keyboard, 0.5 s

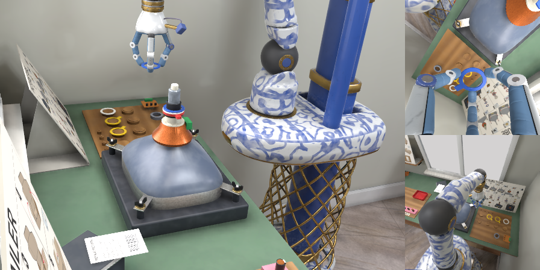R -111 431 1255, 0 100 0, -84 0 -55, 50, tips 0 -33 146, 29 17 146, -28 16 146. Base. Camera 711, 4 46 89, 100 -8 0

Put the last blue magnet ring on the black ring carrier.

> d43 r38 s108 q9 x15
